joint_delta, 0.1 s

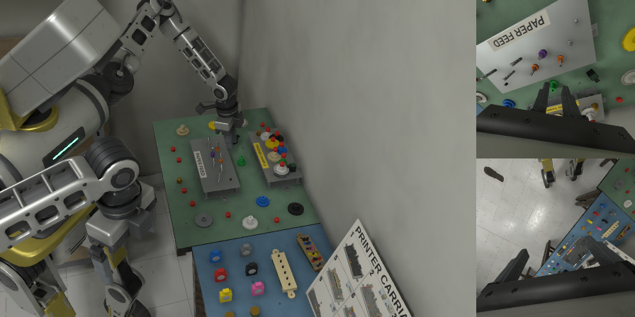R joints 133 37 -102 102 -54 97 -117, 379 -139 436, 0 0 -100, 0 100 0, 110. L joints 50 109 -93 110 87 -39 10, 230 530 81, 14 2 -99, -13 99 0, 24. Torso joints 479. Base. Camera 733 -484 1129, -30 64 -70, 88 47 5

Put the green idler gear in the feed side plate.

L502414552415529388525500 B500500500
